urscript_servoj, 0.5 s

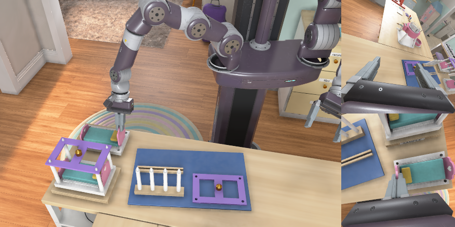R joints 79 58 -7 107 -123 -22 -115, 220 -612 109, 33 -10 -94, -29 -96 0, 5. L joints -2 -6 52 117 -45 -45 -144, 449 69 268, 67 -52 -53, -41 -85 32, 94. Torso joints 731. Base. Camera 1100 -484 1007, -72 6 -69, 8 100 0
servoj([1.3784, 1.0067, -0.1247, 1.8700, -2.1551, -0.3886, -2.0023]) # right
rq_move(242) # right
servoj([-0.0354, -0.1076, 0.9121, 2.0400, -0.7771, -0.7832, -2.5120]) # left
rq_move(0) # left
set_torso([0.731])
set_base([0.000, 0.000, 0.0000])

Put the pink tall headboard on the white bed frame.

servoj([1.3789, 1.0218, -0.1143, 1.8604, -2.1211, -0.3797, -2.0400]) # right
rq_move(255) # right
